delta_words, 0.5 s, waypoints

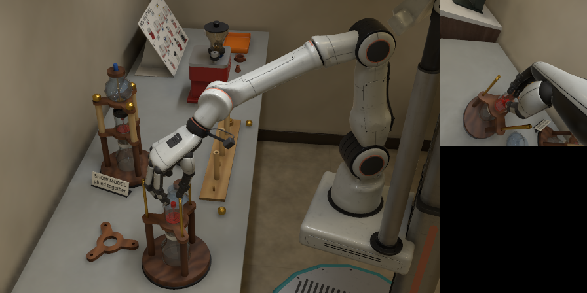R -136 974 1112, -5 100 -1, -92 -5 -40, 20, tips 21 46 176, 34 87 178, 9 88 178, -14 58 93, -30 55 84. Base. Camera 1244, 0 59 81, 100 1 0

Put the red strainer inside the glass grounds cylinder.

R up 32 open 1t500499500i500500500m500500500r500499501l500500501 B500500500
